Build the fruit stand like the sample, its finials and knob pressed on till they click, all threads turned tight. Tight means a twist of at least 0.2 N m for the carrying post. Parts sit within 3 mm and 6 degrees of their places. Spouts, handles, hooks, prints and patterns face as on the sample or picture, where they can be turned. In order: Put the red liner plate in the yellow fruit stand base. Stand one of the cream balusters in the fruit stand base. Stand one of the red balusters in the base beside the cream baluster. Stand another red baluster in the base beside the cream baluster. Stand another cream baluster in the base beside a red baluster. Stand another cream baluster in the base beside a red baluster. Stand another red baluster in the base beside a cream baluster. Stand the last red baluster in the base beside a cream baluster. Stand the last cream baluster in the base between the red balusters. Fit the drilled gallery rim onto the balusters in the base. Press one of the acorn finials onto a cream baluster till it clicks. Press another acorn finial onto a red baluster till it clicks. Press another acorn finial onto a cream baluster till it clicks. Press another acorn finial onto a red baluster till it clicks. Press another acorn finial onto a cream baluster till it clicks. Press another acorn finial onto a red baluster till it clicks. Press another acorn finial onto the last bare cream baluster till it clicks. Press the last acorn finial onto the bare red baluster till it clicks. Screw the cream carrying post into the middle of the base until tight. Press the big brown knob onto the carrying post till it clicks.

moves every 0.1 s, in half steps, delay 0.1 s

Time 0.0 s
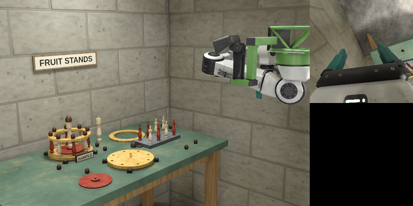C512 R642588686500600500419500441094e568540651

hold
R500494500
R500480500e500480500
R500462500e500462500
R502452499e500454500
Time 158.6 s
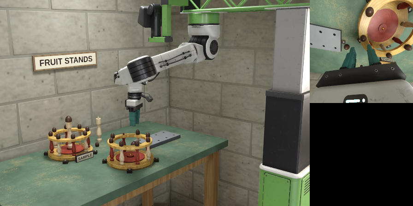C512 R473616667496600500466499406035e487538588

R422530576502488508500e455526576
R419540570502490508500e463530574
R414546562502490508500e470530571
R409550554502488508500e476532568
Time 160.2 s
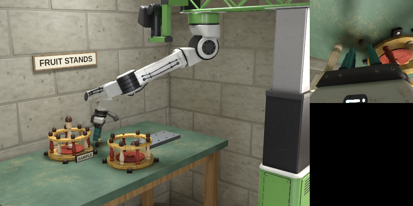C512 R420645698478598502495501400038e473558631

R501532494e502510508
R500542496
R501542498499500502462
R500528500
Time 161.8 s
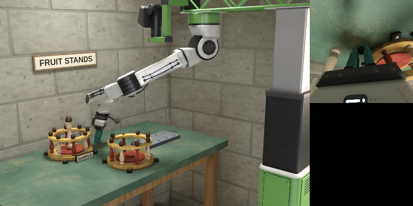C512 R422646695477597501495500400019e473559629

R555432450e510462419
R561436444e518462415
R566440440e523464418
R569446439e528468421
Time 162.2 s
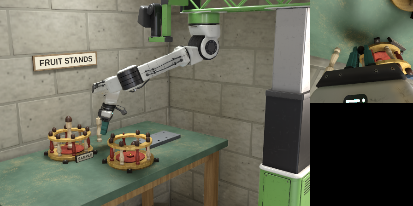C512 R434632685477597502494500400019e475550613

R570450437e533466421
R571452436e538468425
R572454437e542466425
R568462441e543472435
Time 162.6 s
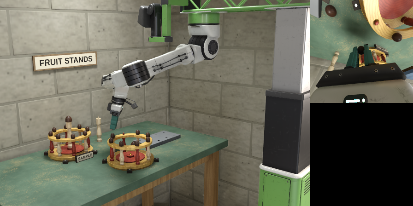C512 R448622671477597502494500400019e482543596

R559474447e540474443
R543490461e533486459
R526502476
R513506491
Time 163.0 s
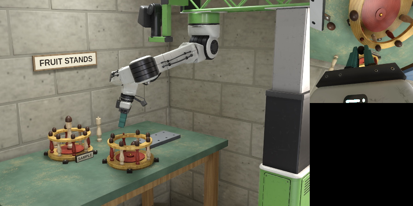C512 R459617662477597502494500400019e491538584

hold
hold
hold
R500514500
R501530498
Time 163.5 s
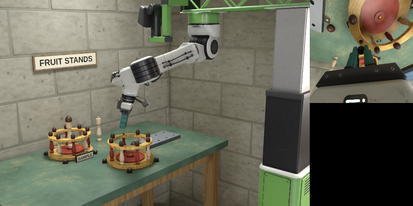C512 R460618661478597501495500400019e492539583

R499534497
R498530499
R500528500
R502526501
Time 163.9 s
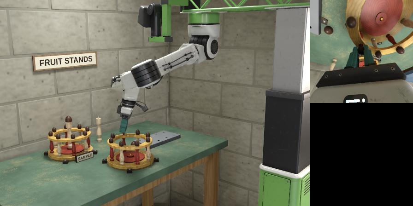C512 R460625661478597501495500400019e492543583

R502524501
R500528500
R500530500
hold
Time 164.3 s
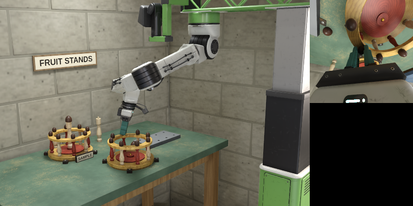C512 R460627661477597501495500400019e493544584

hold
R500516500501500498511
R500502500501500498516
R500500500
hold
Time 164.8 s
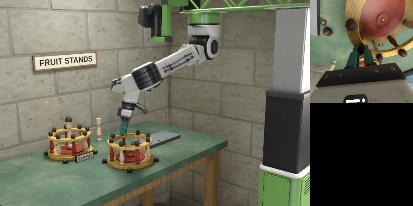C512 R460627661478597502494500400019e493545583

hold
hold
hold
R500496500
R500484500e493484503
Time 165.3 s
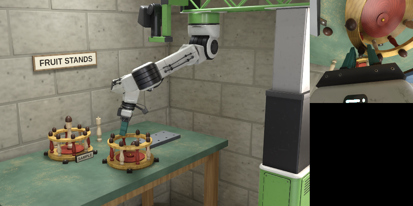C512 R460627661478597502495501400035e493545583

R499468502
R497452508501490498500
R492442514503478495500
R480444532504472493500
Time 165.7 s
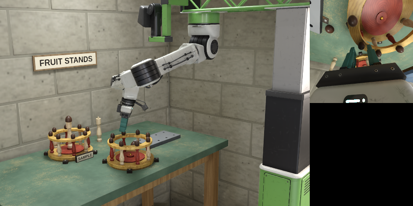C512 R460621661478598502497501400035e492541583

R468450548504472493509
R459464562506472494500e453500556
R454474566506472494500e451498564
R451484571504474493500
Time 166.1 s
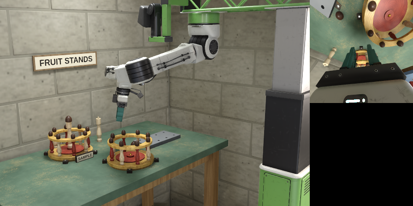C512 R453610670482598501518504402035e485540591

R450490573504474493500
R450498573504472493500
R450500573503472495500e464510581
R450502573503472495500e466502580
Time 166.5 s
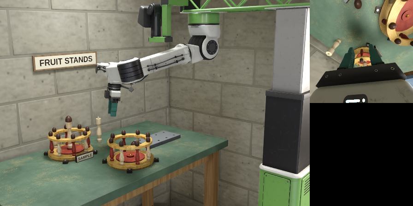C512 R443608686488599501537506407044e475542607

R450504573503472495500
R450506573503472495500
R451508571503472495500
R451508571502472497500
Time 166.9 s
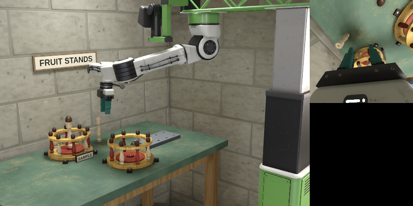C512 R432609701492600500556505417044e469543625

R453512567500472496500e488496591
R460516560500472496500
R466518547500472496500
R479522529500472496500
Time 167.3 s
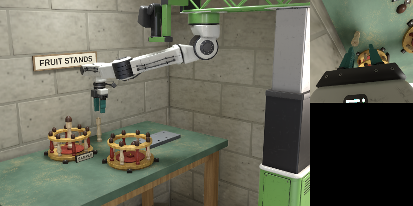C512 R423612715497600500572502431044e466543644

R488520516500474496500
R496510507501484498500
R499502502
hold
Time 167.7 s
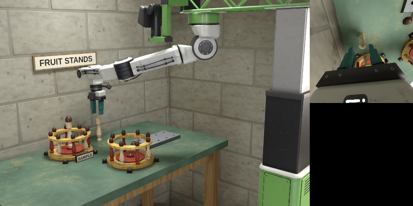C512 R420615720500600500583500444044e467545653

hold
R503514495
R505528492
R504544493
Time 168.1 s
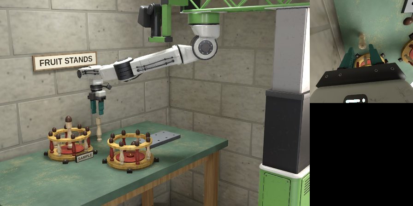C512 R420616719500600500583500444044e467546652

R501550498
R502550501
R502540501500500500460
R500524500500500500460
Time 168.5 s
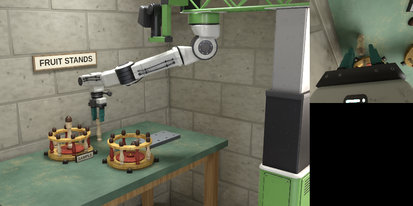C512 R420626719500600500583500444044e469551654

R498510499500500500460
hold
hold
R502498501500500500464
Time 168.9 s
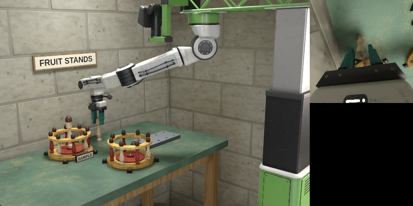C512 R420630718500600500583500444036e469553655

hold
hold
hold
R501484498500496500500
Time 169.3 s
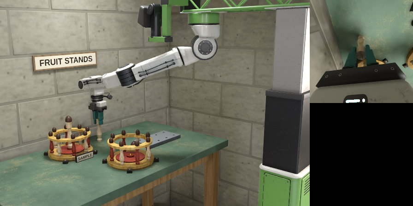C512 R420630719500600500583500444026e469553655

R503466495500492500500e493480481
R512446481500488500500e490472456
R522436464500486500500
R533432447500486500500
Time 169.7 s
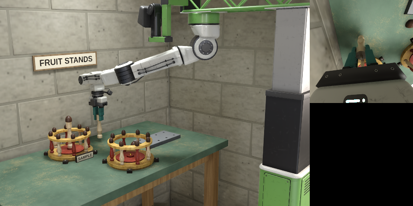C512 R422622716500600500586500450026e468549650

R541434434501484498500
R548440424501484498500e509482399
R551448419499484497500e515484401
R554454418498484499500e522490405
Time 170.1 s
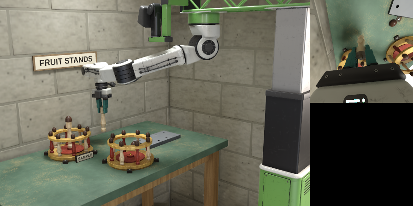C512 R431609702499600501591501460026e468546631

R554458418498484499500e527492408
R553458415499486497500e531486409
R554460413499486497500
R555460416500484500500
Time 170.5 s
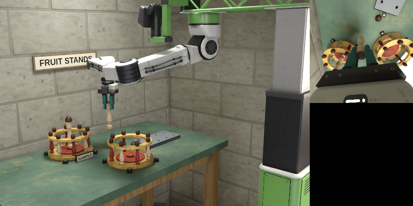C512 R442600684500600500595500470026e474543611

R555460416500484500500
R553462415501484498500e552484417
R554464413499484497500
R555472412498484499500
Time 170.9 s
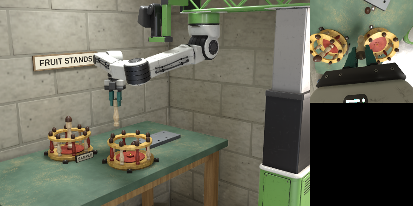C512 R453592667499600500598501481026e484541593

R557484413500484500500
R552508417501484498500e579508429
R548532424499484497500e579518441
R538560439498486499500e574534457
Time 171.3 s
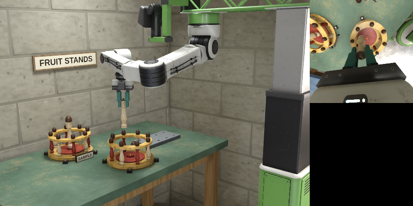C512 R464591649500600500600500493026e499541577

R530578455500486500500e566548473
R519584474500484500500e548548487
R510580485500484500500e532542498
R504560493500486500500
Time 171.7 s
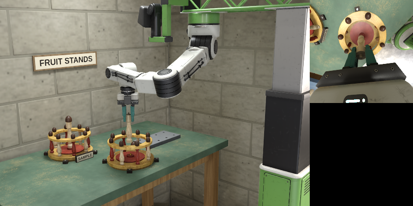C512 R470607640500600500600500504026e513550570

R502540497500486500500
R500518500
R500504500500496500500
R500498500
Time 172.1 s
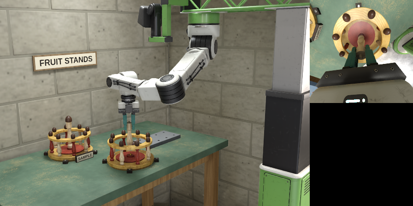C512 R470615640500600500599500512026e516555571

hold
R500502500
R503510499
R505520496
R503522495
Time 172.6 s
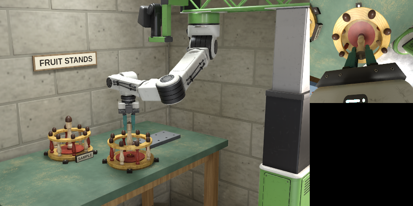C512 R470616640500600500599500512026e516556571

R501518498
R500510500
R500504500
hold
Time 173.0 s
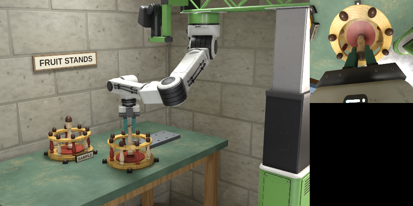C512 R471619639500600500599500512026e517558571

hold
R500502500500526500500
R500502500500554500500
R500502500500582500500e481462493
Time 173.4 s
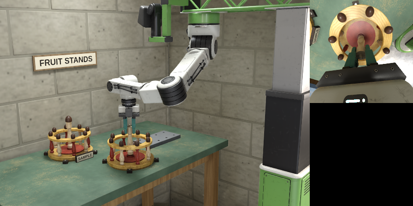C512 R471619639500600500600500500026e517557571

R500502500500598500500
R502502501500606500500e477454495
R502502501500608500500
R502502501500608500500
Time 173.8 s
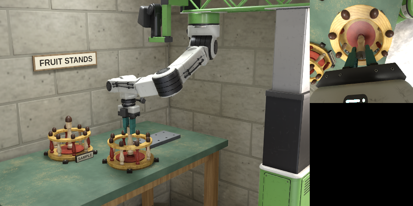C512 R470619639500600500576500435026e513549570

R503502502500608500500e479456499
R504502500500608500500
R504502500500608500500
R504502500500608500500e485466502
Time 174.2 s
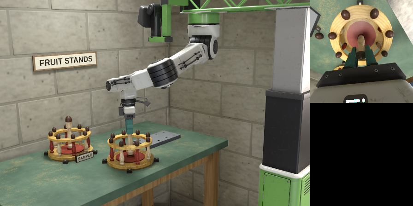C512 R470619640500600500509500400026e508540570

R506502499500608500500
R506504499500608500500e485460502
R507504497500608500500
R507504497500608500500
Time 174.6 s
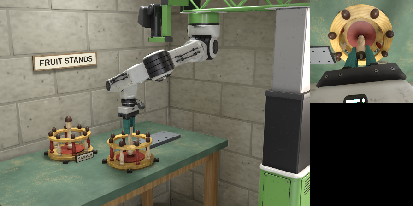C512 R470619640500600500436500423026e505532571

R505504496500608500500
R505504496499608502500e491472504
R506504494499608502500
R504504493499608502500
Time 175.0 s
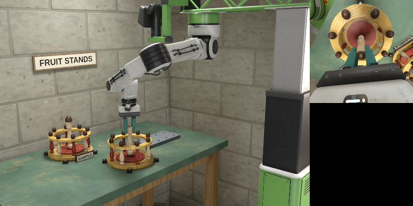C512 R470619640500600501400500490026e502526572

R504504493499608502500e490470505
R503504492499608502500e486470510
R501504494499608502500
R501504494499608502500
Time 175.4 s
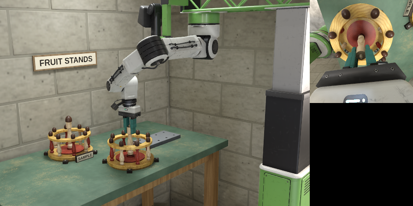C512 R471620640500600501422500563026e499520574

R500504493499606502500
R500504493499606502500
R499504494499608502500
R499504494501608503500e503504499
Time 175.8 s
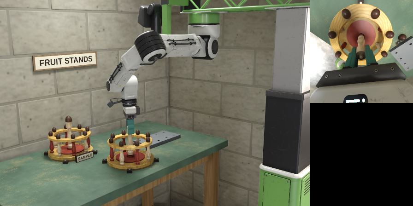C512 R471620640501600501488500599026e497516576

R498504496501606503500
R498504496502592501500
R498504496502570501500
R498504499502540501500
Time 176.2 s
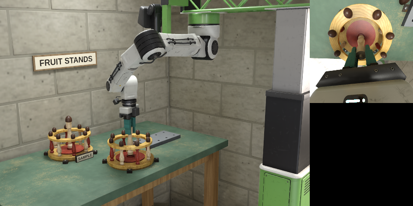C512 R471620639501600500555500583026e496514576

hold
R498504499502502501500
hold
R498504499502500501510
